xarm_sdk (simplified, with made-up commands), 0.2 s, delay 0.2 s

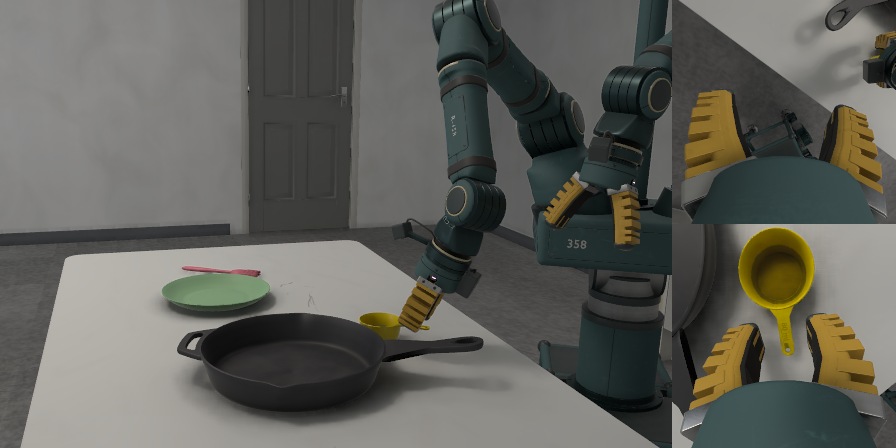R 526 -381 54, -7 -40 -91, -98 17 0, 40. L 576 -148 211, 17 -24 -95, -52 -85 12, 70. Camera 1555 -266 413, -95 -23 -21, -24 97 2
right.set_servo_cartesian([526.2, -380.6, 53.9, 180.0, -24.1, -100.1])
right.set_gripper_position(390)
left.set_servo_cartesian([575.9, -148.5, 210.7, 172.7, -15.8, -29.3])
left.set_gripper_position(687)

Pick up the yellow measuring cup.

right.set_servo_cartesian([526.3, -377.2, 34.2, 180.0, -24.1, -99.6])
right.set_gripper_position(376)
left.set_servo_cartesian([576.0, -148.5, 210.7, 172.7, -15.8, -29.3])
left.set_gripper_position(677)
